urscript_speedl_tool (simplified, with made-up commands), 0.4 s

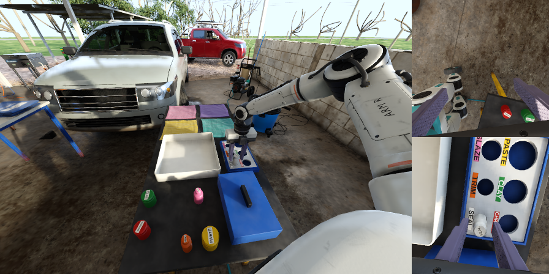R 153 503 490, 0 100 1, 99 0 11, 46. L -401 237 -21, 0 100 0, -48 0 88, 128. Base. Head -29 37. Camera 575, 0 61 80, 100 0 0

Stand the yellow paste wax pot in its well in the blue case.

right: speedl(in_tool([-0.010, -0.001, -0.146, 0.00, -0.01, 0.00]), a=5)
right: rq_move(134)
left: speedl(in_tool([0.000, 0.000, 0.000, 0.00, 0.00, 0.00]), a=5)
left: rq_move(0)
set_base([0.000, 0.000, 0.000])
set_head([0.00, 0.00])
